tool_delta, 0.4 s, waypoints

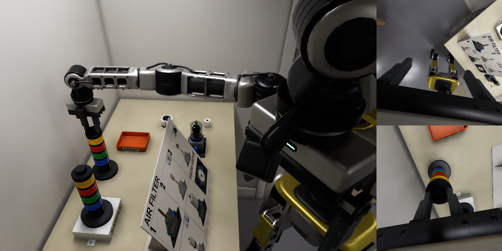R -358 635 785, 0 100 0, 98 0 -19, 31. L 107 283 203, 0 100 0, -51 0 86, 110. Base. Camera 1655, -2 62 78, 100 3 0

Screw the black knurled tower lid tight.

R500500515499500582469 L502502500500500500500 B499500500
